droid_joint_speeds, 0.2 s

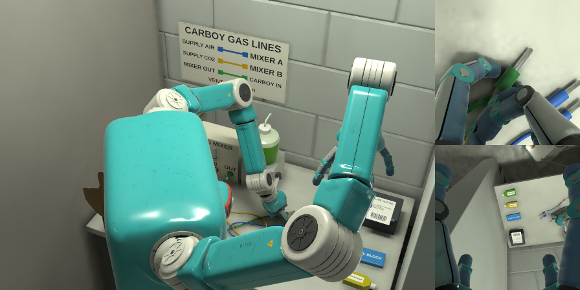R joints 127 63 -75 86 131 -116 -28, 363 -211 708, 0 0 -100, 0 100 0, 126, tips 0 -73 123, 72 0 123, 0 72 123, -72 0 123. L joints 58 52 -117 94 13 -43 -56, 416 358 16, 45 10 -88, 86 20 47, 0, tips 0 -23 80, 18 0 123, 0 6 96, -18 0 123. Torso joints 629. Base. Camera -12 -948 1426, 12 77 -63, 99 -16 -2

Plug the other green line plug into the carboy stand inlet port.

[0.00, 0.00, 0.00, 0.00, 0.00, 0.00, 0.00, 0.00, 0.000, 0.000, 0.000, 0.000, 0.000, 0.000, 0.000, 0.000, 0.000, 0.000, 0.000, 0.000, -0.01, -0.01, 0.00, -0.03, -0.01, 0.01, 0.00, 1.00, 0.000, 0.000, 0.000, 0.000, 0.000, 0.000, 0.000, 0.000, 0.000, 0.000, 0.000, 0.000, 0.000, 0.000, 0.000, 0.00]
